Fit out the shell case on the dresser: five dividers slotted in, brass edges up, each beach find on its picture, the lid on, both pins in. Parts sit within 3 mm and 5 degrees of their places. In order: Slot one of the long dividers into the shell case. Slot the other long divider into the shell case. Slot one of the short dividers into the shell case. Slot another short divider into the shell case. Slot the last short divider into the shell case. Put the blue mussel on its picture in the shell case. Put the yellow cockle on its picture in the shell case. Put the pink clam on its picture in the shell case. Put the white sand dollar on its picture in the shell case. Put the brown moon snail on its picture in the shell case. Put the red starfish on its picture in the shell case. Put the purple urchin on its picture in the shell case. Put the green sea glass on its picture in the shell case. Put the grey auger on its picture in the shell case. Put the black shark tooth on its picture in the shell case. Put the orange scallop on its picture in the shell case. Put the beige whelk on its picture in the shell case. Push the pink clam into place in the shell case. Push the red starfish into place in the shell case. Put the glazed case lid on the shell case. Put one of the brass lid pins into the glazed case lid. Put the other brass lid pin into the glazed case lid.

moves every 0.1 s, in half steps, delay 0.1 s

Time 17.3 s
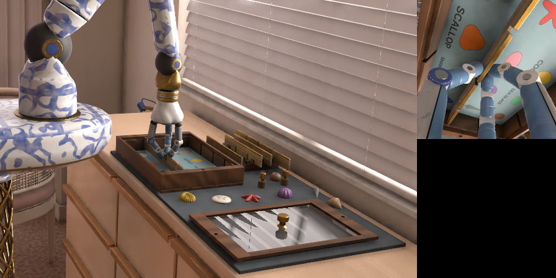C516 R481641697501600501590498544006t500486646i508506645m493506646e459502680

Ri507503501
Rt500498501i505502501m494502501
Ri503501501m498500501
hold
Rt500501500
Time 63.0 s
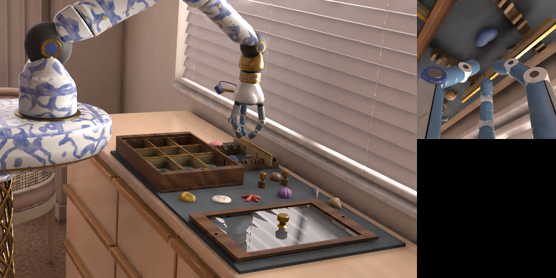C516 R538630724498600500581502558022t500481646i516510647m483509647e479527686

R520500509502518496500
R505500503
hold
hold
R501518498500500500500
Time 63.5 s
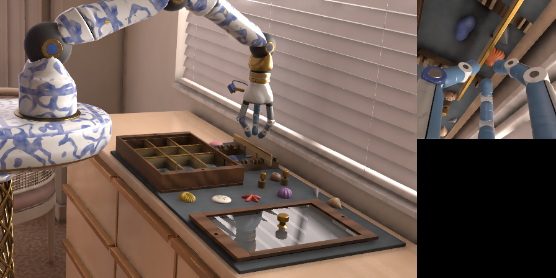C516 R543630727500600500590500544022t500481646i516510647m483509647e480533689

R500536496
R500542496
R499534497
R498520499
hold
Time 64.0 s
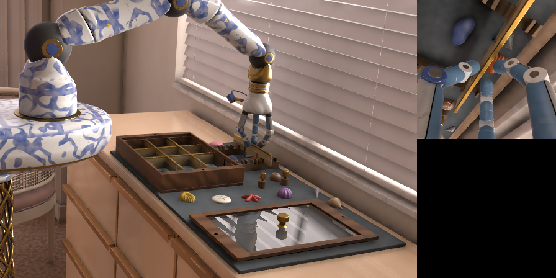C516 R543638726499600500590501544022t500481646i516510647m483509647e482537690

hold
Rt500502501i497498500m503499500
Rt500504501i495497500m505497500
Rt500504500
Rt500506500i495497500m505497500
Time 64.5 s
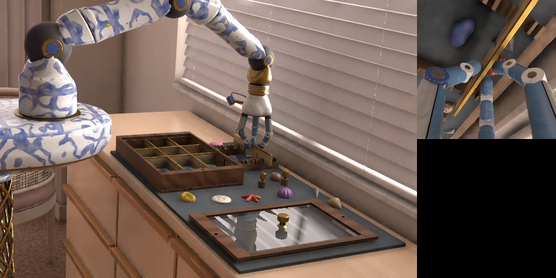C516 R543639726500600500590500544016t500483647i513508647m486508647e482537690

Rt500506500i495497500m505497500
Rt500505500i495497500m505497500
Rt500500499i495497499m505497499
Ri494496499m506496499
Rt500508496i492494495m508495495
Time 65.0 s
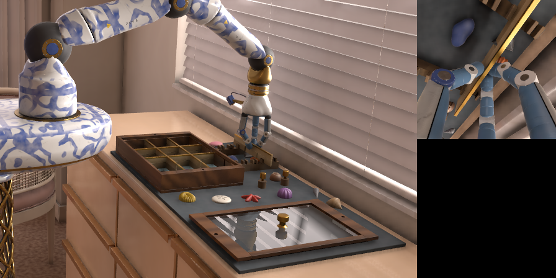C516 R543639726500600500590500544006t500487647i508505647m492505647e482537690

Rt500520490i481488485m519488485
Rt500529483i470482472m530482472
Rt500530480i468481468m532481469
Ri469481469
hold
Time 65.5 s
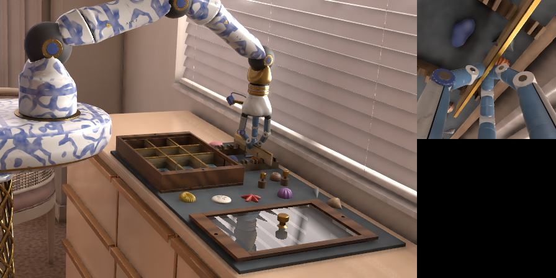C516 R543639726499600500590501544000t500490646i505504646m495504646e482537690

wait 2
R502488501
R502474501
R500460500
R497454496499498502500
R483460483499484502500
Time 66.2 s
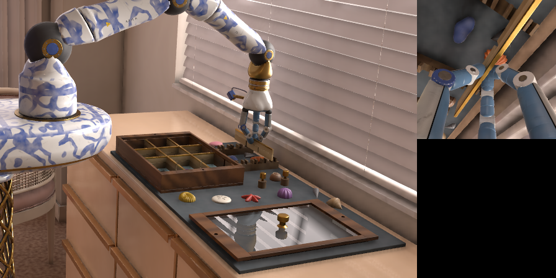C516 R543634726500600500590500544000t500490646i505505646m495505646e481534690

R468474470501468503500
R453486458501454503500
R443494447498446504500
R438498444498442504500
R438500444500442504500
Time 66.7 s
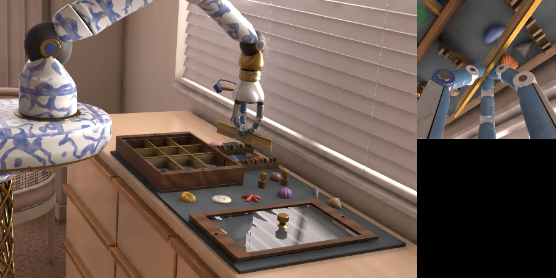C516 R534628717499600500571501571000t500490646i505505646m495505646e477521682

R439500443500440504500
R439500445500440504500
R439500445500442504500
R439500445500442504500
R439500445502442505500
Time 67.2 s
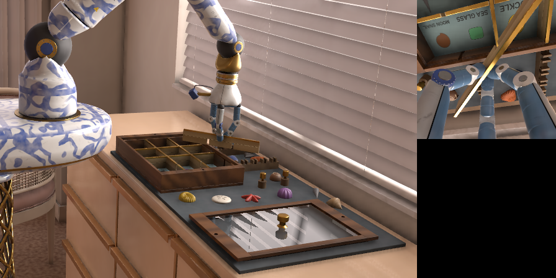C516 R517628702497600499521502598000t500490646i505505646m495505646e471509669

R439500445502442505500
R439500445500442504500
R444500450500446504500
R457500460500458504500
R472500474501474503500
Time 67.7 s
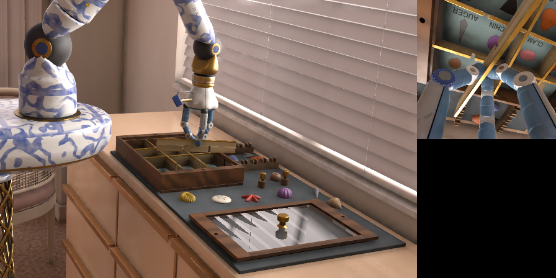C516 R501628687495600498467500595000t500490646i505505646m495505646e464502658

R485500489501486503500
hold
R500500500
hold
R501500498
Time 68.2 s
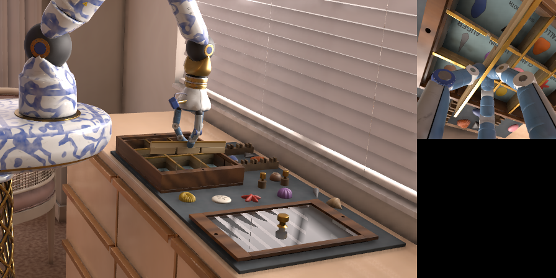C516 R497628683494600498455499589000t500490646i505505646m495505646e462501655

R503502488
R507506481
R506510487499500502500
R504512497496500503500
R502510501
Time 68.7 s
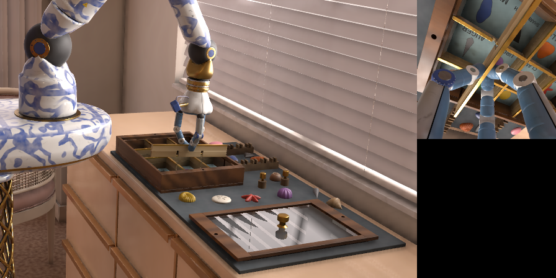C516 R498630681493600497455499590000t500490646i505505646m495505646e463502654

R500508500
R500508500
R501508498
R501508498
R500506500
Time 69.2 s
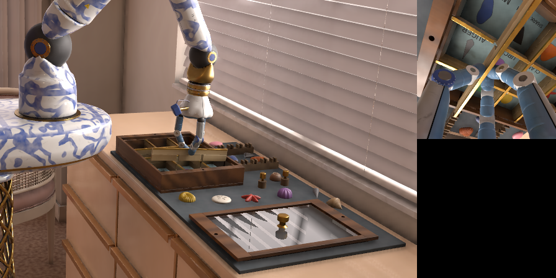C516 R498633681492600496456500590000t500490646i505505646m495505646e466503655

R501502503
R505500503
R504502502502500496500
R500506500505500494500
R499506502503500493500
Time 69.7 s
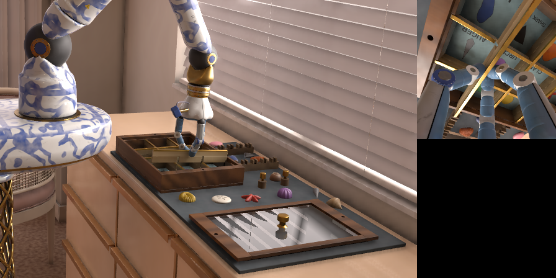C516 R498634681494600497456500590000t500490646i505505646m495505646e466504655

R500506500503500495500
R500504500503500495500
R501504498503500495500
R500504500503498495500
R500504500503498495500
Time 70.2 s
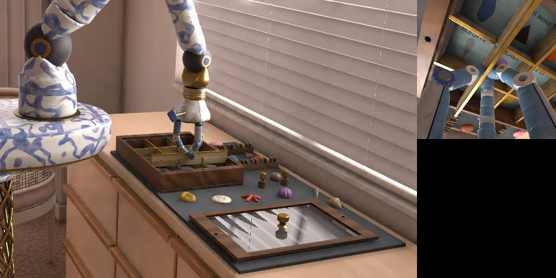C516 R498635681499600500456500590000t500490646i505505646m495505646e465503655

R500502500
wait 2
R502500501
R504500502
R504500502501500498500
R502502501
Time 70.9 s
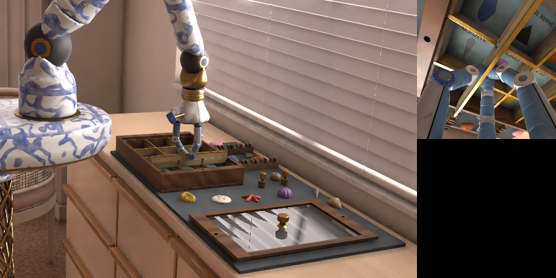C516 R498636681501600501455500589000t500490646i505505646m495505646e465503656

R498502499501500498500
R496502498
R498504499498500504500
R500506500497500507500
R504506502
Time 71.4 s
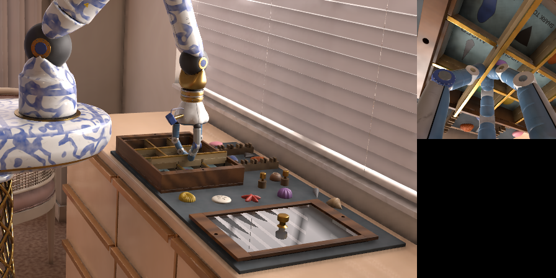C516 R498637681500600500455500589000t500490646i505505646m495505646e465503656

R505502503
R504502502502500496500
R502506501503500493500
R498504499
R496502498
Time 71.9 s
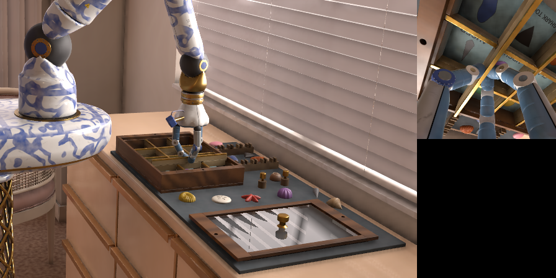C516 R498638681502600501455500589000t500490646i505505646m495505646e466504656

hold
R498502499499500502500
hold
hold
hold
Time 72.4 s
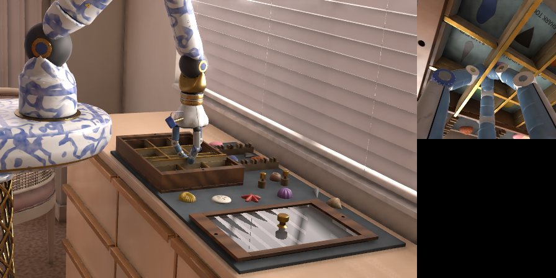C516 R498638681501600501455500589000t500490646i505505646m495505646e466504657

R502500501
R505500503
hold
R502500501501500498500
R498500499
R496502498
